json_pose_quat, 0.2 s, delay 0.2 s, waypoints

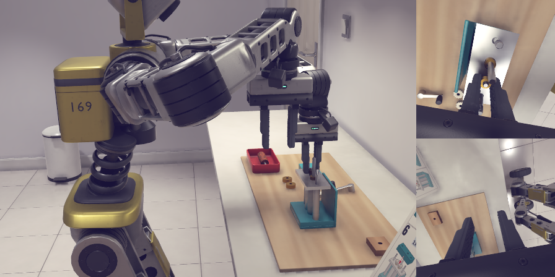R 317 -263 292, 0 0 -100, -100 1 0, 36. L 449 4 136, 0 1 -100, -100 0 0, 15. Base. Camera 140 -1178 581, 5 96 -29, 100 -6 -3
{"right": {"position": [0.317, -0.263, 0.292], "rotation": [0.002, 0.704, -0.711, -0.001], "gripper": 0.036}, "left": {"position": [0.449, 0.004, 0.136], "rotation": [0.002, -0.706, 0.708, 0.002], "gripper": 0.015}, "base": [0.000, 0.000, 0.000]}

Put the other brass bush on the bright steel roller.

{"right": {"rotation": [0.000, 0.706, -0.708, 0.001]}, "left": {"position": [0.449, 0.004, 0.129], "rotation": [0.000, -0.704, 0.710, 0.003], "gripper": 0.027}, "base": [-0.001, 0.000, 0.000]}
